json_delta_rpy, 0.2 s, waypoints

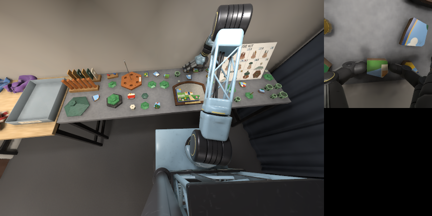R 814 -157 12, -2 16 -99, -7 98 16, 51, tips 0 -38 160, 30 124 157, 0 36 162, -30 122 159. Base. Head -2 63. Camera 3 201 803, 45 -1 -89, -3 -100 0

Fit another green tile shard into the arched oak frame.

{"arm": {"position": {"x": 0.1, "y": 0.3, "z": -2.0}, "rotation": {"roll": 0.0, "pitch": -0.1, "yaw": 0.0}, "thumb": {"thumb_x": 0.0, "thumb_y": 0.1, "thumb_z": -0.2}, "index": {"index_x": 0.0, "index_y": 0.1, "index_z": 0.6}, "middle": {"middle_x": 0.0, "middle_y": -1.0, "middle_z": -1.0}, "ring": {"ring_x": 0.0, "ring_y": 2.6, "ring_z": -2.4}}, "head": {"pan": 0.1, "tilt": 0.0}}
